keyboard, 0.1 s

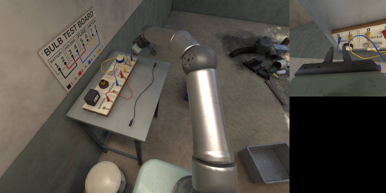R -58 559 747, -34 82 46, -57 21 -80, 28. Camera 1504, 0 81 58, 100 0 0

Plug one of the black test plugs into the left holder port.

> d3 r7 s2 i1 q3 l3
